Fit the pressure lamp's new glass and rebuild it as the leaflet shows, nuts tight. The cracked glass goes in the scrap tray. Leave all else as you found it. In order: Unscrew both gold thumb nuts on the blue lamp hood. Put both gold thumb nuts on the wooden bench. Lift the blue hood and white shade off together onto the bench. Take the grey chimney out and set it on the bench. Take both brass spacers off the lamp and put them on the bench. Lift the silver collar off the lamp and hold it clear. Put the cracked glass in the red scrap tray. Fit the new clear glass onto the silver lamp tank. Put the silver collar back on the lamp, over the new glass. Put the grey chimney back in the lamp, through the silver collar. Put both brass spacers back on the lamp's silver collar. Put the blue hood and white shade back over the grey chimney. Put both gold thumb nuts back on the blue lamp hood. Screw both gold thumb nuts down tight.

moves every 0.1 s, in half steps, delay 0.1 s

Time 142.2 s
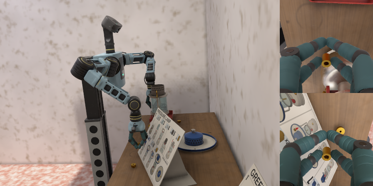C512 R484625552500600499401500515000t518494630i519507631m481515631r481486631e422525555 L512616703500600500599500485000t519506630i519493631m481486631r481514631e511533775

R540386605 L501346498e481424515
R542386605 L501346498e480430511
R547386600502500500500 L501348498e479432507
R554388596 L505352495
R560388594 L518372479
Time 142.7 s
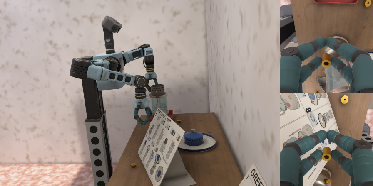C512 R494602573501600499401501515000t518494630i519507631m481515631r481486631e423527554 L512585702500600500599500485000t519506630i519493631m481486631r481514631e507518777

R561388596 L534396461
R554388604500500500500 L555436437
R546390610 L567472422
R534398619 L554508435
R523412628502500500500 L532530463
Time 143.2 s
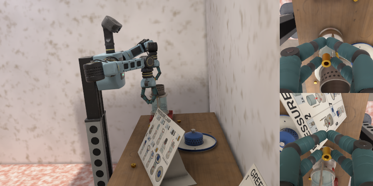C512 R505579593501600498401501516000t518494630i519507631m481515631r481486631e447532549 L522569691499600501599501485000t519506630i519493631m481486631r481514631e513512765

R525434636 L509530487500500498500
R533454642e679508542
R543476642e676504564
R548494635e657502577
R535518599e606506562
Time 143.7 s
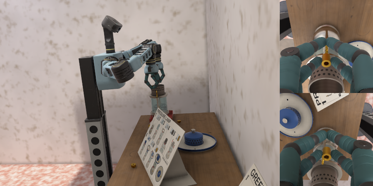C512 R513568621501600498401501516000t518494630i519507631m481515631r481486631e482534558 L524573688500600501599500485000t519506630i519493631m481486631r481514631e514514763

R518532557e555516538
R504530524e515512511
hold
hold
hold
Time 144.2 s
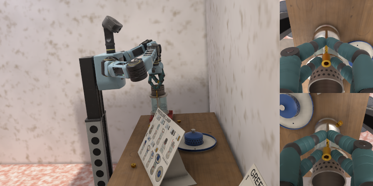C512 R516573630501600499401501516000t518494630i519507631m481515631r481486631e489536562 L524573688500600501599500485000t519506630i519493631m481486631r481514631e514513763

L500500502
hold
hold
hold
hold
R498498499
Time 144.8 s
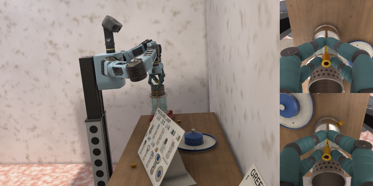C512 R516573630501600499401501516000t518494630i519507631m481515631r481486631e488536562 L525573688500600501599500485000t519506630i519493631m481486631r481514631e514514763

hold
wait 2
R494506501498500499500 L496506501
R492512502498498499500 L496514501500500498500
R493518504 L496520501
R497522503 L498522500
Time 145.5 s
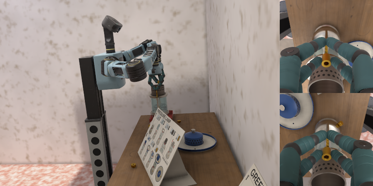C512 R516574630502600498401502515000t518494630i519507631m481515631r481486631e488536562 L524574688500600501599500485000t519506630i519493631m481486631r481514631e515514763

R498530500 L498530500
R498540500 L498538500
R498546500 L498546500
R496548501 L498548500
R496540501 L498538500
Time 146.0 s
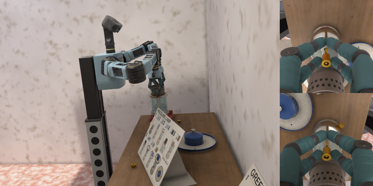C512 R516583630501600498401502515000t518494630i519507631m481515631r481486631e487540561 L525583688501600501599500485000t519506630i519493631m481486631r481514631e516518763

R496528501 L496528501
R498516500
hold
Rm500495499
hold
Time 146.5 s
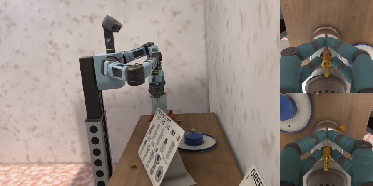C512 R516586630502600498401502515000t518494630i519507631m481514630r481486631e486541561 L524586688501600501599500485000t519506630i519493631m481486631r481514631e516519763

hold
R499498502t500500499i500498499m500496499r500504499 Lt500500499i500502499m500504499r500496499
Rt500494501i500504500m500500499r500499500 Lt500506501i500496500m500500499r500500499
R499496502t500488501i500511501m500505500r500495500 L499498502t500512501i500489500m500495500r500505500
R498492500t500487501i500513501m500506500r500494500 L499490502t500513501i500487501m500494501r500506501
R498470500r500494500 L499464504m500494501r500505501
R498444500r500497500 L498432507m500497500
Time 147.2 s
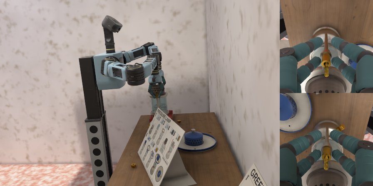C512 R516585630502600498401502515022t518481631i519519631m481520631r481481631e487541561 L525585688501600501599500485022t519520631i519482631m481481631r481519631e516519763

R498426500 L499404511
R508424498 L498390515t500505500i500494500m500495500r500505500e477456516
R540442488 L499388521t500516500i500483500m500483500r500517500e474456519
R579464477t500495500i500505500m500505500r500494500 L501394529t500527500i500472500m500472500r500528500
R609488467t500483500i500517500m500517500r500483500 L504408542t500529500i500470500m500470500r500530500
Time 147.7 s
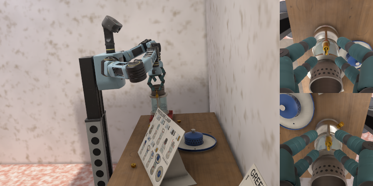C512 R519573629502600498401502515026t518479631i519521631m481521631r481479631e489537563 L524566691501600500599499485045t519531632i519470632m481470632r481530632e511510767

R624506461500500500500t500472500i500528500m500528500r500472500 L508426556500500502500t500520499i500478499
R620530462t500465500i500536500m500536500r500465500e523504519 L508446574r500512499
R607552465t500471499i500531499m500531500r500469499 L508464591
R590580472500500498500m500520499 L509480605
R574604476 L508490607500500500500
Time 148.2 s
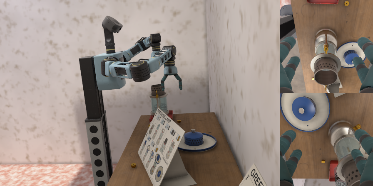C512 R543577622500600499401500515106t518437632i519560632m481560632r481440632e494538567 L527553704501600500599499485095t519556631i519444631m481445631r481556631e503511778

R565624478 L506496581
R558634477 L503500545
R556638478501500496500
R556640478501500498500
R556638478
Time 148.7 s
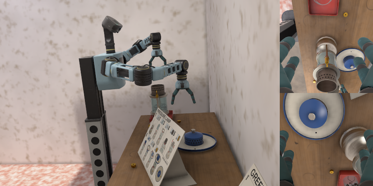C512 R557602618499600499401499515112t518434631i519566631m481566631r481434631e497548571 L528552717501600500599499485096t519556631i519444631m481444631r481556631e498514785

R553636481
R540626486
R525608492
R511572495
R503538497
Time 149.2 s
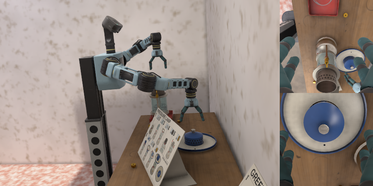C512 R567629614499600500401499515112t518434631i519566631m481566631r481434631e501557580 L528553717500600500599500485096t519556631i519444631m481444631r481556631e498514785

hold
hold
hold
hold
hold
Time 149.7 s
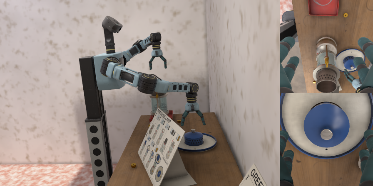C512 R567631614500600500401500515112t518434631i519566631m481566631r481434631e501557580 L528552716500600500599500485096t519556631i519444631m481444631r481556631e498514785

hold
L498498499
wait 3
R498518500
R498538500
R496556499
R498560499502502500500
R498560499
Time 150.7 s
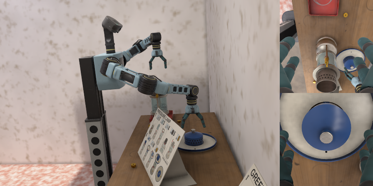C512 R567639614500600500401500515112t518434631i519566631m481566631r481434631e501560582 L528552716500600500599500485096t519556631i519444631m481444631r481556631e498514785

R498558500
R496556499
R496554501
R498542499
R498528500
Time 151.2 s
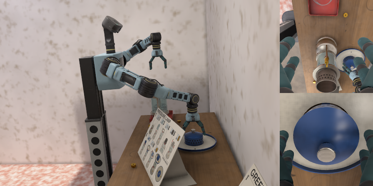C512 R567650614500600501401499515112t518434631i519566631m481566631r481434631e501565587 L528552716500600500599500485096t519556631i519444631m481444631r481556631e498514785

hold
R498504500
hold
Rt500505500i500495500m500495500r500506500
hold
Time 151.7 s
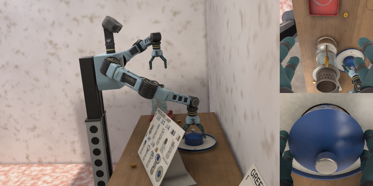C512 R567652614500600500401500515110t518437631i519563631m481564631r481437631e501566588 L528552716500600500599500485096t519556631i519444631m481444631r481556631e498514785

Rt500505500i500495500m500495500r500505500
Rt500504501i500494502m500494502r500506502
Rt500513504i500479505m500479505r500521505
Rt500522504i500465504m500465504r500535504
Rt500524503i500461503m500461503r500539502
R498488500t500524503
R496474499r500538502
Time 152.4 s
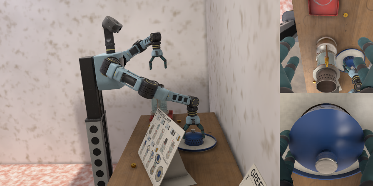C512 R567652614500600500401500516104t519441632i519561632m481561632r481440632e501566588 L528552716500600500599500485096t519556631i519444631m481444631r481556631e498514785

R498450499
R498434500
R498440500
hold
hold
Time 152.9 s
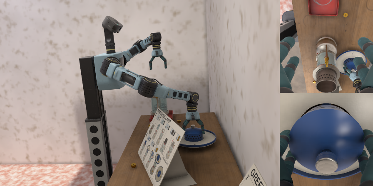C512 R567643614500600500401500516104t519441632i519561632m481561632r481441632e501562583 L528552716500600500599500485096t519556631i519444631m481444631r481556631e498514785

hold
hold
hold
R498456500
R498418500
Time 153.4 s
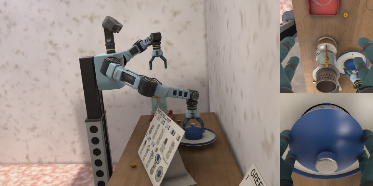C512 R567642614500600500401500515104t519441632i519561632m481561632r481441632e501561583 L528552716500600500599500485096t519556631i519444631m481444631r481556631e498514785

R498386500
R498378500
R496376501
R498376499
R498376499
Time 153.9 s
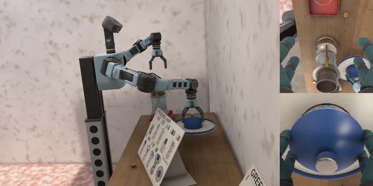C512 R567620614501600500401501516104t519441632i519561632m481561632r481441632e500552576 L528552716500600500599500485096t519556631i519444631m481444631r481556631e498514785

R498376500
R498374500
R496374501
R496374501
R498376500
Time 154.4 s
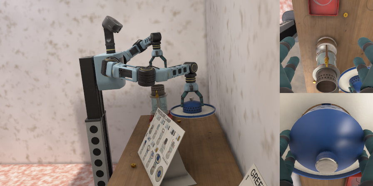C512 R567595614501600500401500516104t519441632i519561632m481561632r481441632e501543574 L528552716500600500599500485096t519556631i519444631m481444631r481556631e498514785

R498374500e515446511
R498376500e515444513
R493378506
R488384509e510444514
R475400523e502440508
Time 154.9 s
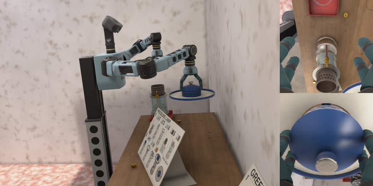C512 R567571614500600501401500516104t519441632i519561632m481561632r481441632e502533576 L528552716500600500599500485096t519556631i519444631m481444631r481556631e498514785

R462418536e497438505
R440442556e486440495
R423462572e489454497
R408478587
R400490595t499523503i501462503m501462503r501537502
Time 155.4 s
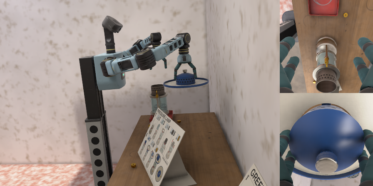C512 R557557624501600500401501516104t519441632i519561632m481561632r481441632e500522575 L528552716500600500599500485096t519556631i519444631m481444631r481556631e498514785

R395496600
R393498601
R391496603i501462503m501462503r501537502
R391498603i501462503m501462503r501537502
R395498600i501462503m501462503r501537502
